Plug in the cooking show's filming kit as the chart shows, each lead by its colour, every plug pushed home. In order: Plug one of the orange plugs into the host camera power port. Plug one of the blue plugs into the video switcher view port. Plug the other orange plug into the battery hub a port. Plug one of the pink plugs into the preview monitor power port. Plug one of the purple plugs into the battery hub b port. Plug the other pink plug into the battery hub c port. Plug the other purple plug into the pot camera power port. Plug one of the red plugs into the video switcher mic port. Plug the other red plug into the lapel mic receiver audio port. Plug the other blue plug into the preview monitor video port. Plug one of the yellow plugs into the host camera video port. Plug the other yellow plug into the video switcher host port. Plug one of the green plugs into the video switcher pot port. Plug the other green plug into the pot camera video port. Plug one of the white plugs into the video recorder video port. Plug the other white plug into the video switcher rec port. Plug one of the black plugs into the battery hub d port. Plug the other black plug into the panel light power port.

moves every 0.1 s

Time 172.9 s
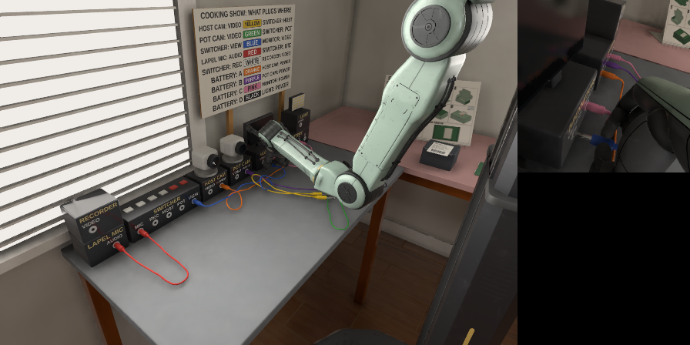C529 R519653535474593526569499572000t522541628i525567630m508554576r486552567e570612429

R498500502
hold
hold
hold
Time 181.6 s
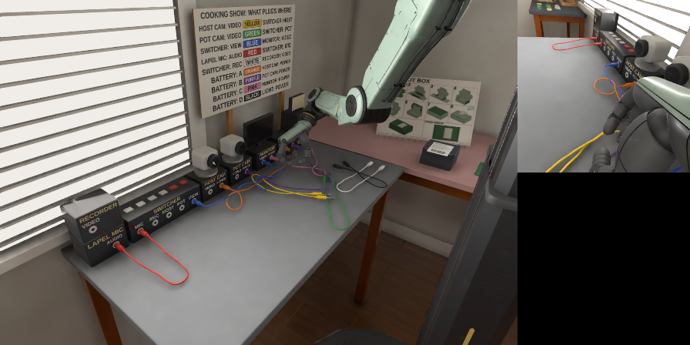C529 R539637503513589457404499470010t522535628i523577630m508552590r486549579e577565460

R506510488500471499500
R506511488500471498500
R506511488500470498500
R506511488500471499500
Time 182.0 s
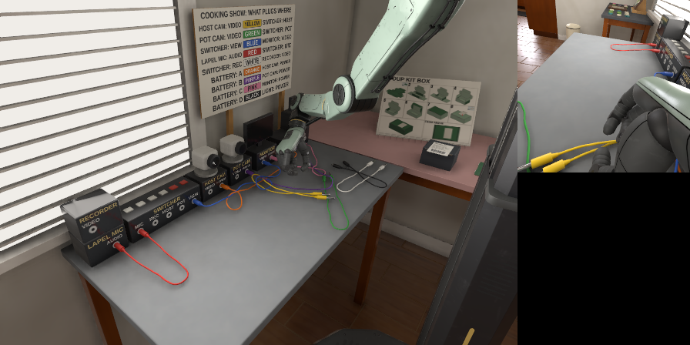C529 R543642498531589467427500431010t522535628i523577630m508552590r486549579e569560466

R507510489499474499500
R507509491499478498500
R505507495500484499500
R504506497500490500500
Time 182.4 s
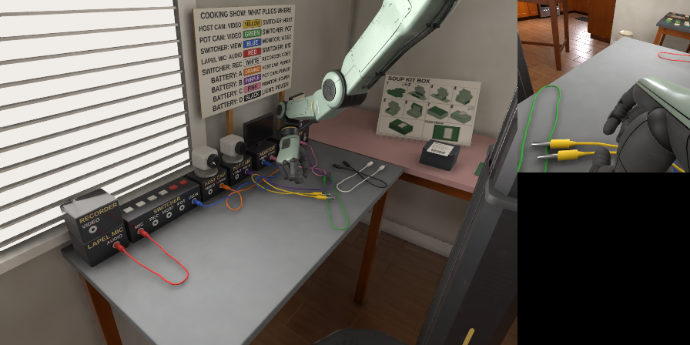C529 R546646495541588478454500411010t522535628i523577630m508552590r486549579e563558467

R503503498500495499500
hold
R500500499
hold
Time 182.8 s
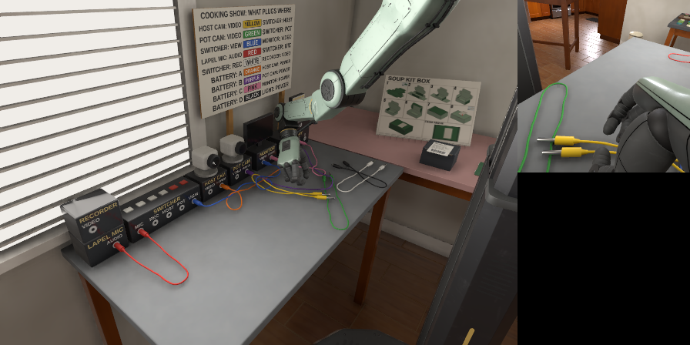C529 R547647494543588480458500409010t522535628i523577630m508552590r486549579e562558467

R500500500501500500500t500498500i500503500
R502501501502501501500t500494501i499506500
R505502502504501502500t500491501i499509500
R508502503508501502500t500489502i499510500
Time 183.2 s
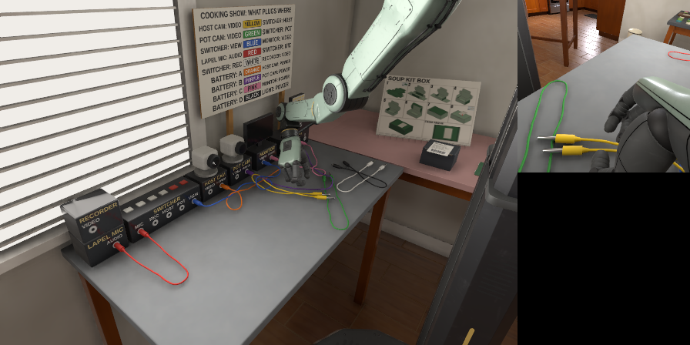C529 R547647495541589483457502410018t522530629i523583630m508552590r486549579e564561463

R510501502510501503500t497489506i498510506
R512500502511500505500t496489511i498507509
R514500502512499506500t497490515i497510515
R517500502512497506500t500491513i499510513
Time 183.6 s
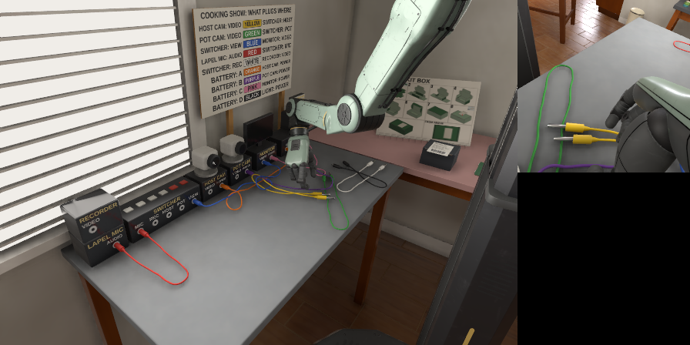C529 R552647497534594498456514411039t519516640i520595641m508552590r486549579e572570450

R520498501511494507500t503494508i500507509
R520497501509493507500t502497503i500503503
R518498500506494506500t500499501i500501501
R515500501503495504500t499499500
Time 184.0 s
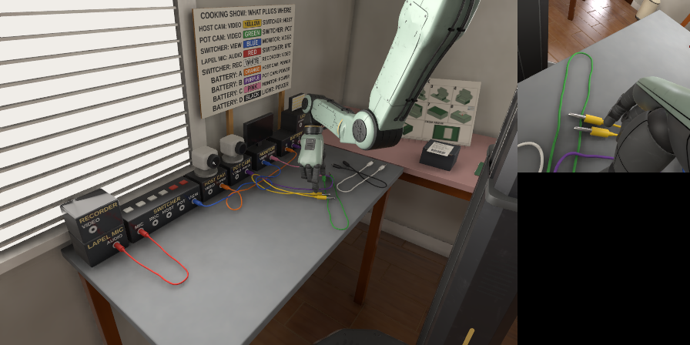C529 R561647498523596514462522410048t521510649i519603650m508552590r486549579e579576438

R511503501501497502500t500499500
R507505500499498501500t499499500
R505506500
R503505501499499499500
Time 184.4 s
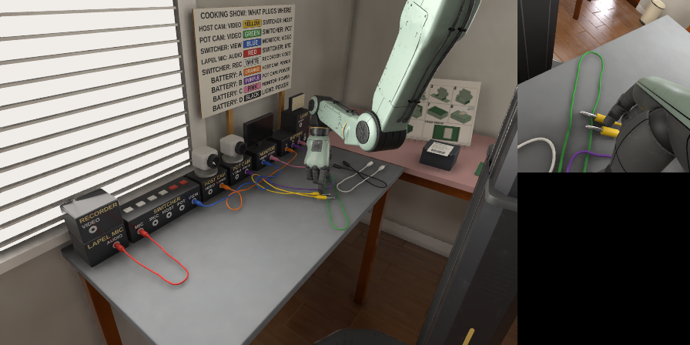C529 R564648498520597515465521409050t520509649i519604650m508552590r486549579e581576437

R502504500
R502502499
R504502499
R506502499
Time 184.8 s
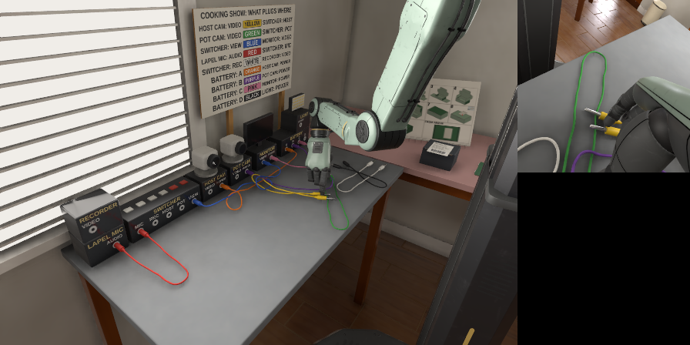C529 R565650498520597514465521408050t519509649i519604650m508552590r486549579e581576438

R506502499
R505503499
R505504499
R504504500
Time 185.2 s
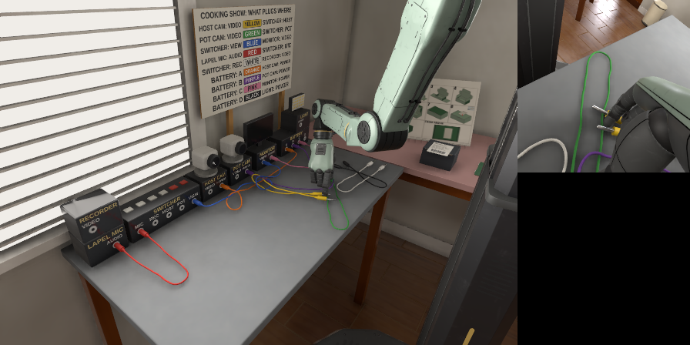C529 R568651498520597514465521408050t519509649i519603650m508552590r486549579e581576437

R503503500
R502501502
R502501506i500499500
R502501510
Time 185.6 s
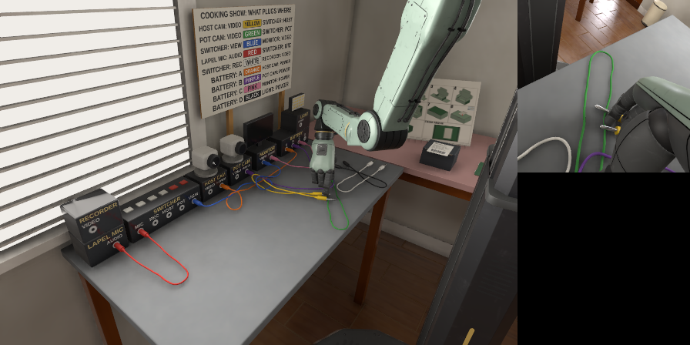C529 R569652499520597514465520408051t519509649i519605650m508552590r486549579e582576439

R502501511
R501501511501500500500
R501501511i500497501
R501501510
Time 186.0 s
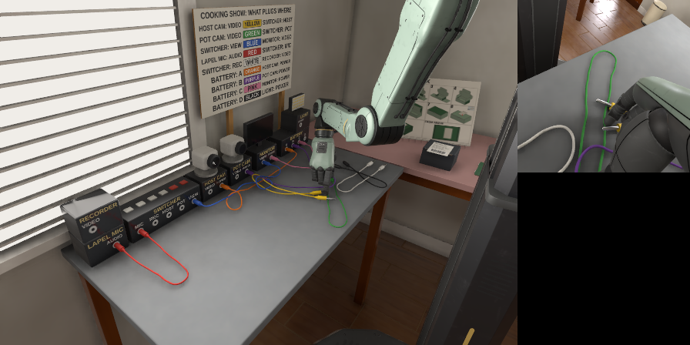C529 R570652503520597514465520408051t519509649i519605650m508552590r486549579e581574443

R501501511i500496501
R501498508i500495500
R501494503
R500493499
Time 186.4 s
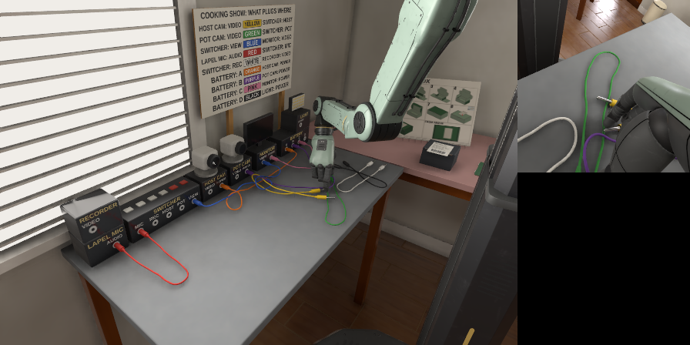C529 R570650506520597514465520408049t519509649i519601650m508552590r486549579e581573445

Ri500501500
R500499499i500502500
hold
Ri500502500
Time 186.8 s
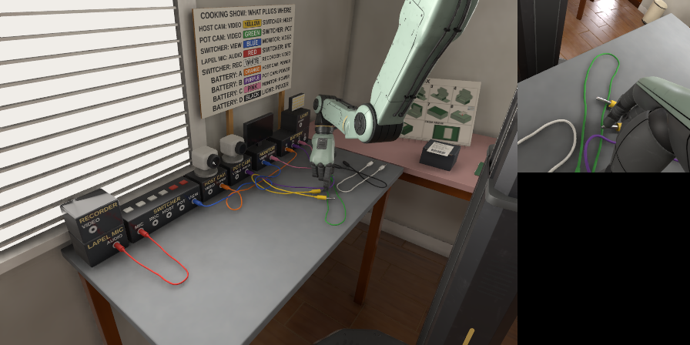C529 R570649506520597515465521409049t519509649i519602650m508552590r486549579e581573445

Ri500501500
hold
hold
hold
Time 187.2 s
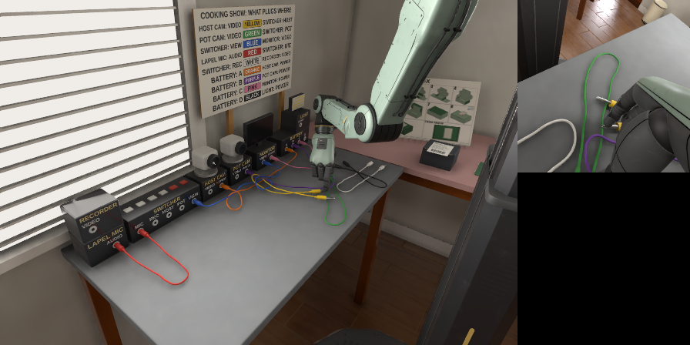C529 R570649506520597515465521409050t519509649i519603650m508552590r486549579e581573445

hold
R497500499497501498500t500502499i500499500
R494500498494502496500t501506493i500496495
R490499498492502493500t502511485i501492489
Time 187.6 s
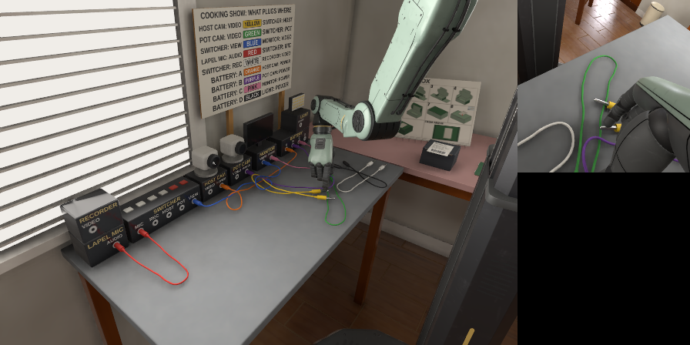C529 R569649505523597510465518408046t519512647i519601649m508552590r486549579e580572448

R487499496489503491500t503511481i502491484
R485499493488503490500t502509487i503491485
R484498492488502491500t501508494i502491491
R482497489489501492500t500509499i501491497
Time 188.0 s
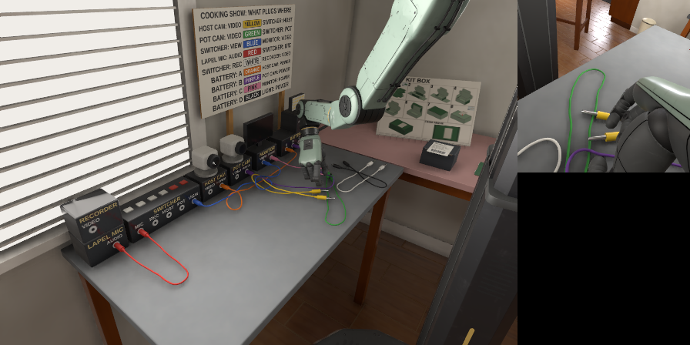C529 R563649502538592492463507407026t522525629i522588631m508552590r486549579e572565460

R480495485490499493500t500510499i501490499
R479495482490498493500t500505500i501495500
R477495479490497494500t500501500i501495500
R475494475491495495500
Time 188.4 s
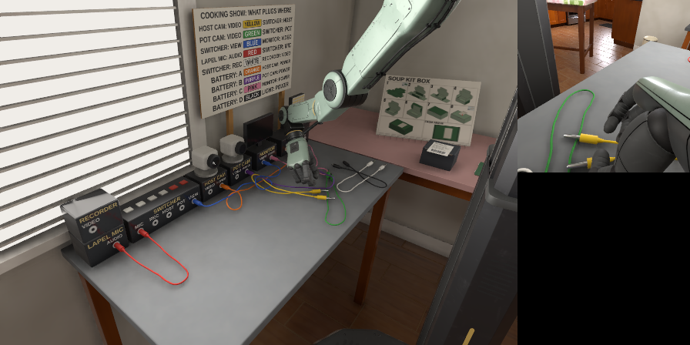C529 R554647493549585480467497406014t522533629i523580631m508552590r486549579e562557468

R482497477493494496500t500500499
R494504484496495498500t500503500
R501505491498497500500t500500499i500498499
R502502497t501504499i501495498m500500498r500500498
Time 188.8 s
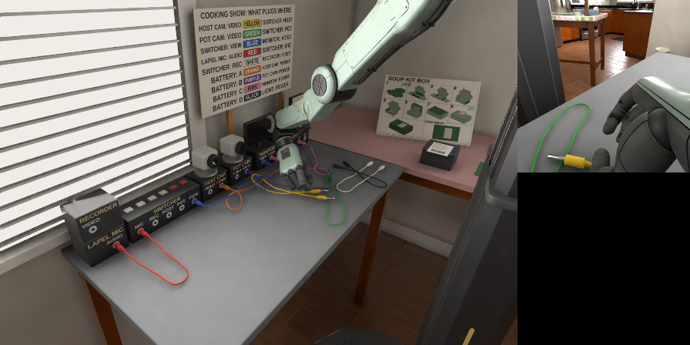C529 R550647485554581478474492404011t522534629i524577631m508552590r486549579e556555467

Rt500502500i499500500m500501500r500500501
Rt500502500i500498500m500500499r500499500
Rt500499501i499503501m500500501r500500501
Rt500495500i499506500
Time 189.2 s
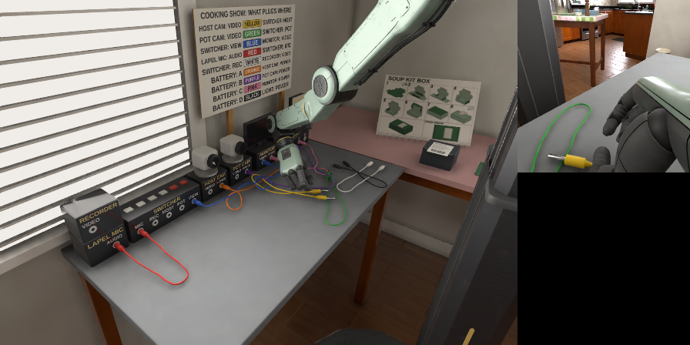C529 R550647485554582478474491404009t522536628i524575630m508552589r486548579e556555467

Rt500492500i499510500
Rt500490500i499511500
Rt499489503i498511503
Rt497489509i497510509
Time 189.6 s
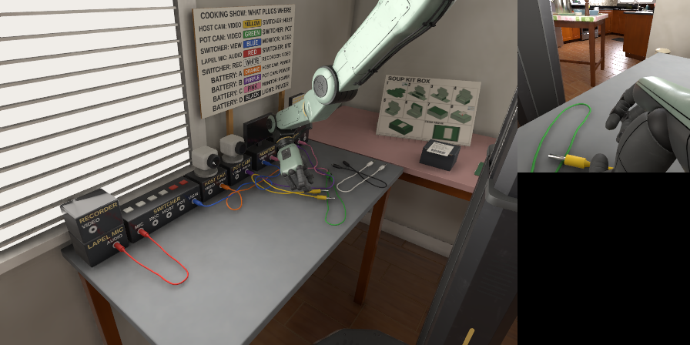C529 R550647485553582478474491404026t522525629i522588631m508552589r486549579e556555467

Rt496489514i498510513
Rt498491515i499507515
Rt501492511i500508510
Rt502495506
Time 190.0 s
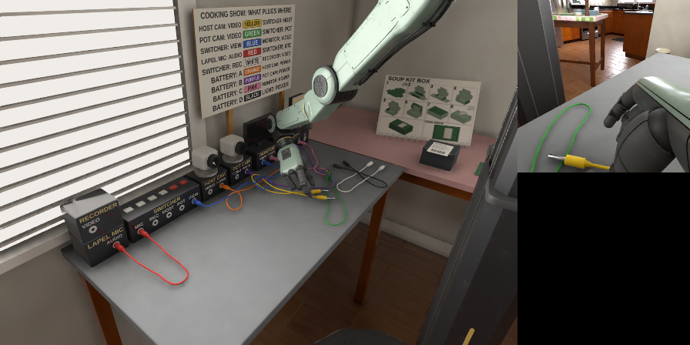C529 R550647485553582478474491404045t519512646i520601648m508552589r486549579e556555467

Rt502497502
hold
Rt501499500
Rt498499500
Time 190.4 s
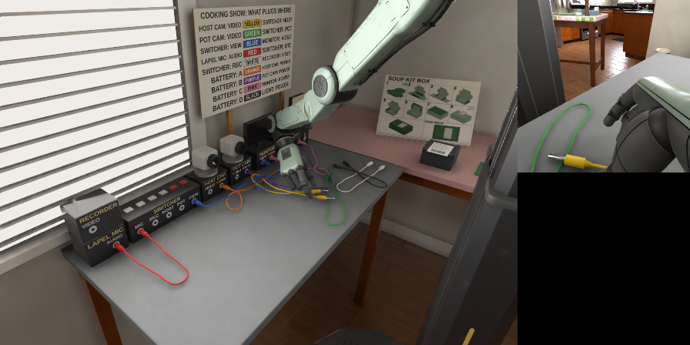C529 R550647485553582478474491404049t521509649i520603649m508552589r486549579e556555467

Rt498500500
R502501504502500500500
R506502510506500499500
R510503515509499499500
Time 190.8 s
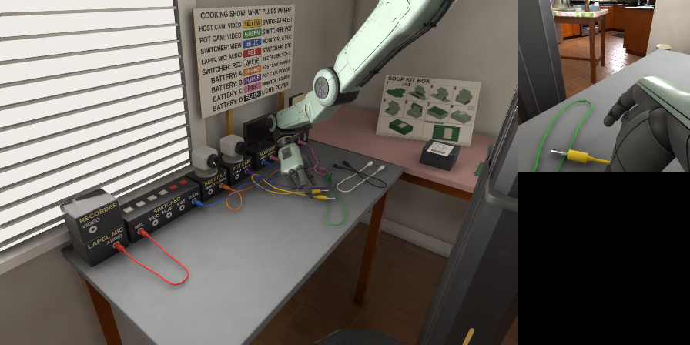C529 R551647488554582481474496404049t520509649i520603649m508552589r486549579e558557466

R514504519512498500500
R515504520514496502500
R514503518514495504500
R513502514511495505500
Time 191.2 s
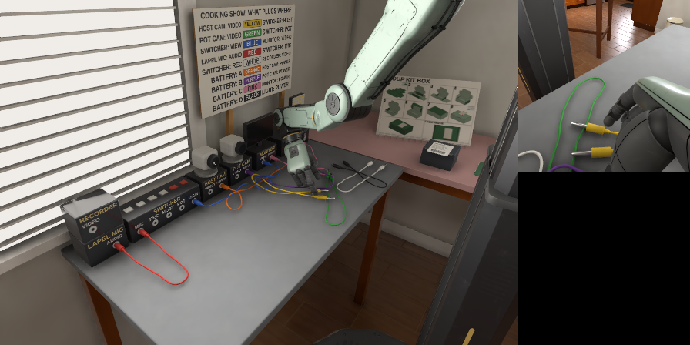C529 R558649497551586500478513403049t520509649i520603649m508552589r486549579e565565456

R510501509507495504500
R507502506505496503500
R505502504503498503500
R503503502502498502500
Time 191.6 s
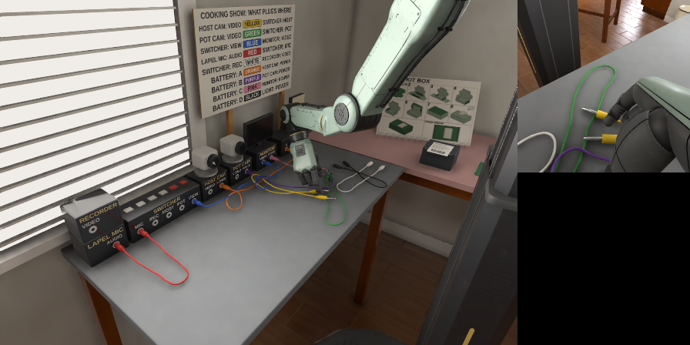C529 R561650500546589510482520404049t520509649i520603649m508552589r486549579e569569451

R502505502501498502500
R501506501501499502500
R501504501
R501502503
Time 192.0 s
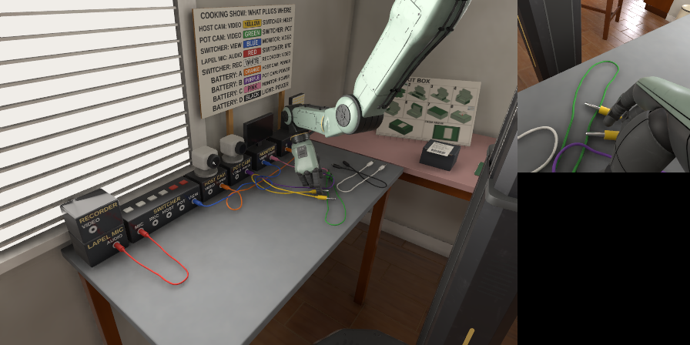C529 R561652501543589512483521404049t520509649i520603649m508552589r486549579e570569451

R502502508i499500501
R502502512
R502502513i499497501
R503502514i499494500
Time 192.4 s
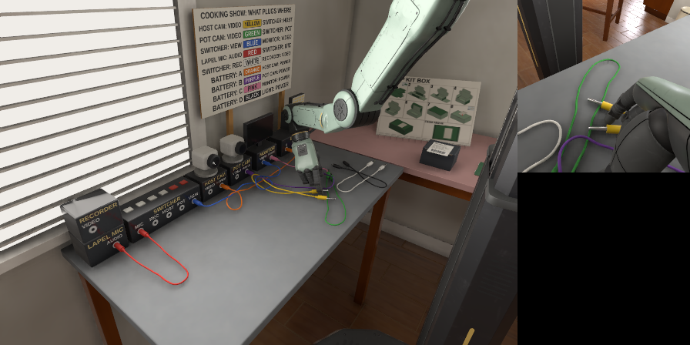C529 R562652505543590511483520403052t519509649i520608650m508552589r486549579e569567455

R503502514i499493500
R502500510
R501494504i499495500
R500492500
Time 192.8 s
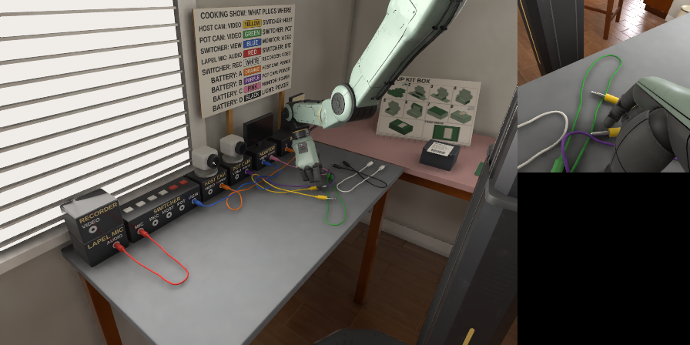C529 R563651509543590511483520404048t519509649i519601650m508552589r486549579e568565459

Ri500501500
R500499499i501503500
hold
hold
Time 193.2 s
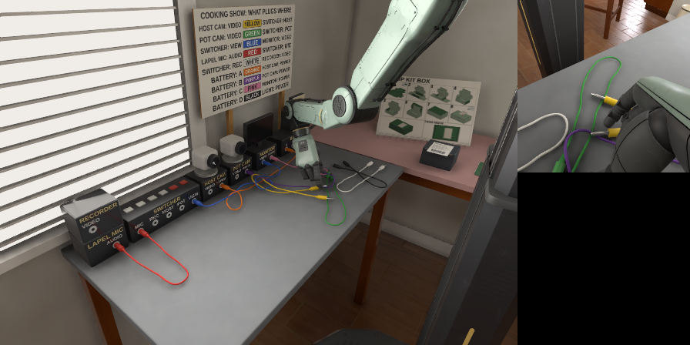C529 R563649509543589512483521404049t519509649i519602650m508552589r486549579e569565457

R496498497497501498500t500503497i500496494
R492496493494501497500t501507490i501492488
R487493489492501496500t502511483i502490484
R483491485490502496500t502510483i502491486
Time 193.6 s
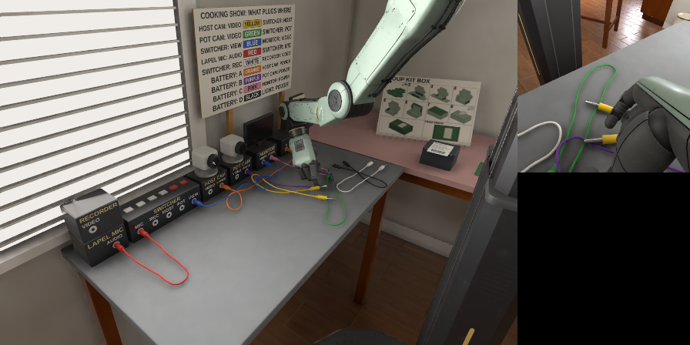C529 R560648505547588504483514403036t521518639i521593638m508552589r486549579e565562461

R476492477488502496500t502509489i502491492
R472494471487501496500t501509496i502491497
R474497471489501498500t500510499i501490500
R480500475492501500500i501495500
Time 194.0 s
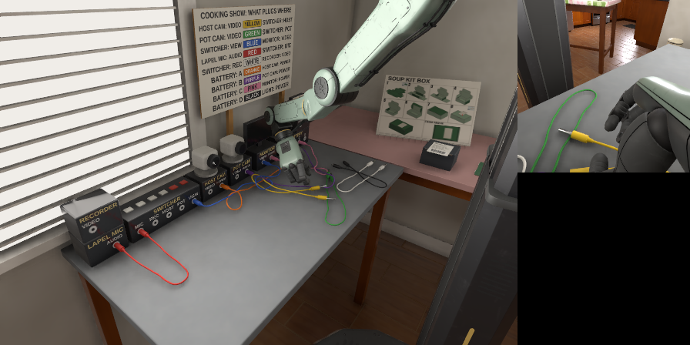C529 R549645493552585489481498402019t522529629i523582630m508552589r486549579e556555466

R491504483495500501500i500495500
R501507490497500501500t500499500
R504505496t500499500i500498500
Rt500502500
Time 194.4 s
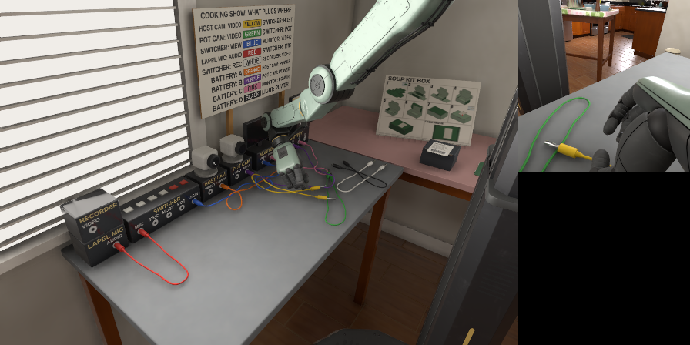C529 R547647488552584484482493402014t522532629i523577631m508552589r486549579e554554467

R500500500t500499500i500499500
Rt500502499i500496499m500500499r500500499
Rt500501500i500499500m500500501r500500501
R502501500m500501500r500500501
